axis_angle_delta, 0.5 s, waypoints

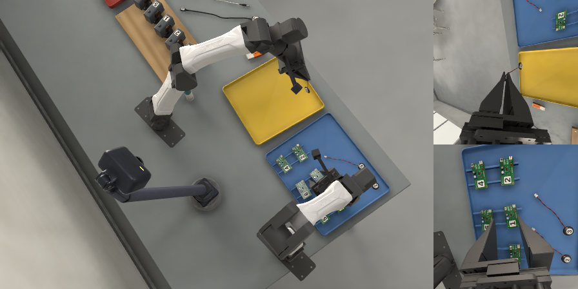R 284 -213 55, 4 41 -91, 100 -9 1, 45. L 437 -14 252, 36 -37 -86, -72 47 -51, 5. Camera -77 -453 1834, 11 29 -95, 72 -68 -12

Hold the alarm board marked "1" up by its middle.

right position: 1.3 0.3 -3.7; rotation: -0.34 0.76 -0.55 1.7; gripper: 4.0
left position: 0.0 0.0 0.0; rotation: -0.43 0.73 -0.53 0.1; gripper: 0.0
